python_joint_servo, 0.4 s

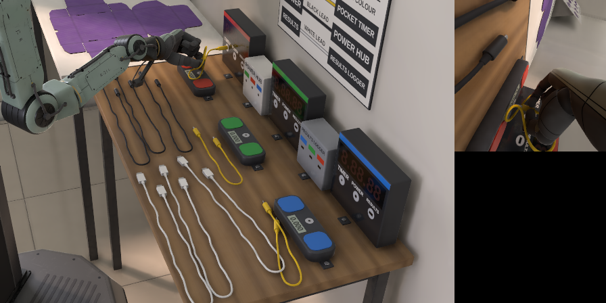R joints -67 -1 101 -22 -29 -52, 389 520 843, 88 27 -39, -28 96 3, 0, tips 21 44 130, 25 66 132, 8 55 74, -14 52 66. Torso joints 617. Base. Camera 747 -1124 1702, -14 81 -57, 98 19 4
arm.servo_j([-1.164, -0.019, 1.763, -0.384, -0.503, -0.899])
arm.gripper.move(0.000)
arm.move_thumb(0.021, 0.044, 0.130)
arm.move_index(0.025, 0.066, 0.132)
arm.move_middle(0.008, 0.055, 0.074)
arm.move_ring(-0.014, 0.052, 0.066)
torso.move(0.617)
base.move(0.000, 0.000, 0.000)

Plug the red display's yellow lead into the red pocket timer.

arm.servo_j([-1.166, -0.032, 1.754, -0.402, -0.481, -0.871])
arm.move_thumb(0.024, 0.060, 0.122)
arm.move_index(0.028, 0.050, 0.122)
arm.move_middle(0.008, 0.055, 0.075)
arm.move_ring(-0.014, 0.053, 0.066)
